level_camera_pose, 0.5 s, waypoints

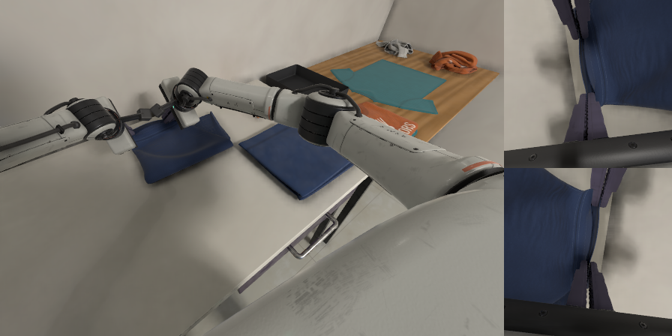R -283 396 571, -58 66 47, -41 -74 53, 5. L -381 393 496, -31 66 69, 41 75 -53, 2. Base. Head -29 49. Camera 1280, 0 75 66, 100 0 0
R429599393442566547459426553005 L405598374469566569541575447002 B500500500 E500500

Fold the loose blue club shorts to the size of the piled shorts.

R429600393441565548460425552006 L404599374469565569541575448005 E501500
